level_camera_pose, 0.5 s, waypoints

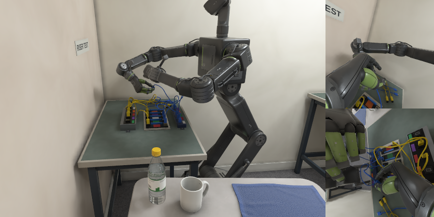R -71 366 1346, 90 31 31, 4 64 -77, 4, tips 15 37 124, 24 56 125, 6 55 125, -10 43 56, -22 42 51. L -42 264 1306, 34 42 84, 79 35 -50, 16, tips 15 -25 125, 15 -69 125, 7 -43 74, -10 -40 66, -21 -39 59. Base. Camera 553, 0 35 94, 100 1 0
R482592587590531531504564423004t500500500i500500500m500500500r500500500l500500500 L490566576534542584579535450016t500500500i500500500m500500500r500500500l500500500 B500500500

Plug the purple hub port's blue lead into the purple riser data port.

R482592587590531531504564423000t500517494i499492497m499491495 L487576577504560580597516483016l500500499
